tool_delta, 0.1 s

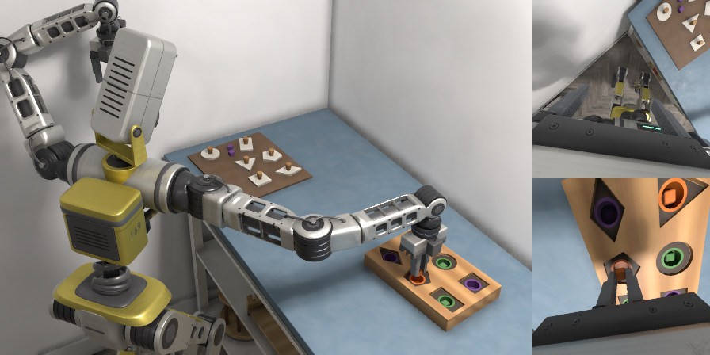R 361 1143 1217, 0 100 0, 82 0 58, 17. L -421 836 1648, 0 100 0, 92 0 -39, 110. Base. Camera 1214, -1 58 82, 100 1 0

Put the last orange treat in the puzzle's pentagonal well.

R500501503500500500498 B500500500
